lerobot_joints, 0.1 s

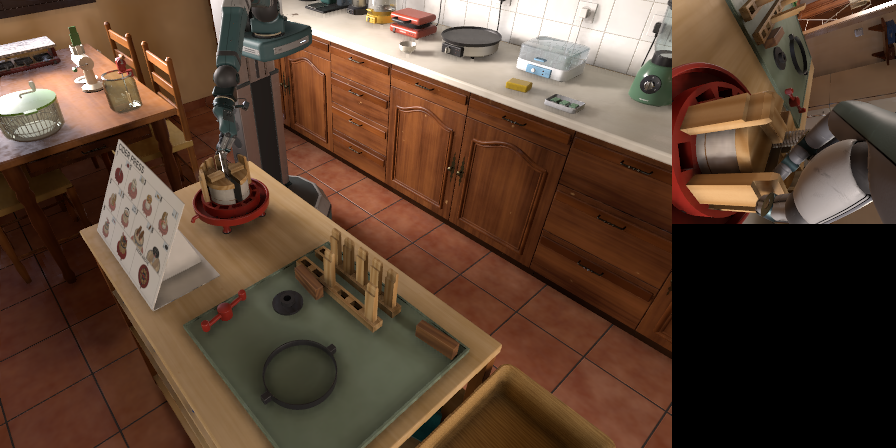R joints 55 61 65 5 -40, 494 -640 998, -15 -46 -87, 91 -41 5, 7, tips 15 31 125, 15 63 125, 7 43 72. Torso joints 748. Base. Camera 1566 -1352 1715, -51 59 -63, 77 64 -2
{"j1.pos": 55.1, "j2.pos": 61.1, "j3.pos": 65.5, "j4.pos": 5.2, "j5.pos": -40.3, "grip.pos": 8, "thumb_x.pos": 15.2, "thumb_y.pos": 30.8, "thumb_z.pos": 124.9, "index_x.pos": 15.3, "index_y.pos": 63.2, "index_z.pos": 125.4, "middle_x.pos": 6.7, "middle_y.pos": 43.2, "middle_z.pos": 71.8, "t1.pos": 748.3, "forward.pos": 0.0, "left.pos": 0.0, "turn_left.pos": 0.0}

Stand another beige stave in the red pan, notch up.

{"j1.pos": 55.1, "j2.pos": 59.1, "j3.pos": 66.0, "j4.pos": 6.6, "j5.pos": -40.3, "grip.pos": 7, "thumb_x.pos": 15.2, "thumb_y.pos": 30.6, "thumb_z.pos": 124.9, "index_x.pos": 15.4, "index_y.pos": 63.3, "index_z.pos": 125.3, "middle_x.pos": 5.8, "middle_y.pos": 43.3, "middle_z.pos": 73.2, "t1.pos": 748.3, "forward.pos": 0.1, "left.pos": 0.0, "turn_left.pos": 0.0}
